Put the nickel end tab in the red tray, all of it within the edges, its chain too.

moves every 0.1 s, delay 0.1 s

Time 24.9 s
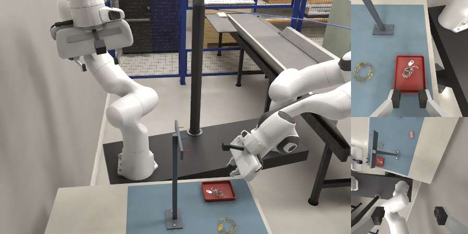C530 R449581463510599495407508464080e414588560 L552695489438578494490500599028e680620540

hold
hold
hold
hold
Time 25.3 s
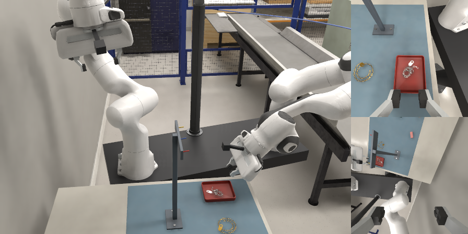C530 R449581463510599495407508464080e414588560 L552695489438578494490500599028e680620540

hold
hold
hold
hold
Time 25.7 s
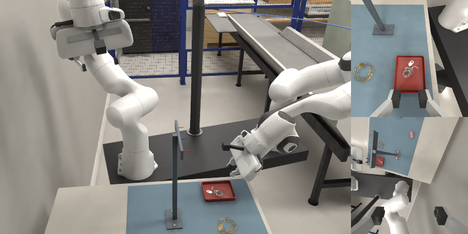C530 R449581463510599495407508464080e414588560 L552695489438578494490500599028e680620540

hold
hold
hold
hold
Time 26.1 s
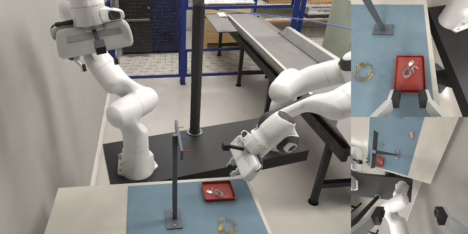C530 R449581463510599495407508464080e414588560 L552695489438578494490500599028e680620540

hold
hold
hold
hold
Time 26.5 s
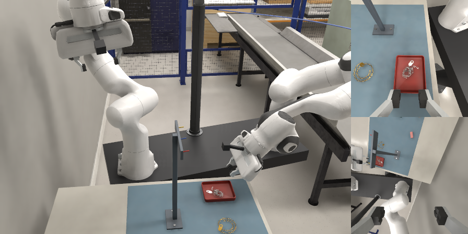C530 R449581463510599495407508464080e414588560 L552695489438578494490500599028e680620540

hold
hold
hold
hold
